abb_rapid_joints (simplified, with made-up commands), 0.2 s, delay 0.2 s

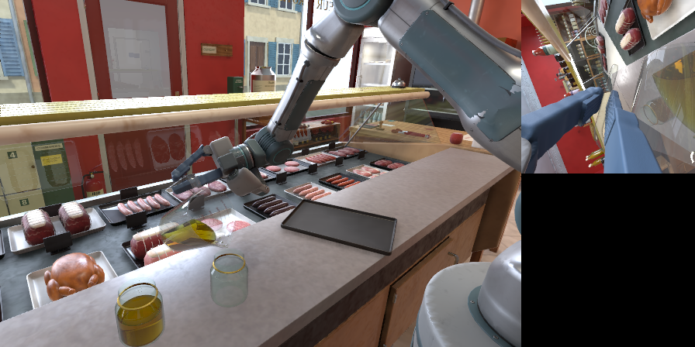R joints 1 45 104 -88 -69 -26, 634 220 219, 23 93 -28, -57 -10 -82, 9. Torso joints 305. Camera 43 492 473, 71 -62 -33, -65 -76 2
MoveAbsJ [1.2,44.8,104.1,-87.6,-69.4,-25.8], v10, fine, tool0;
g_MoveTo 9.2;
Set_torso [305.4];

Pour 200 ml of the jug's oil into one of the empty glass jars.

MoveAbsJ [1.2,44.7,104.1,-87.7,-69.4,-25.6], v10, fine, tool0;
g_MoveTo 0.0;
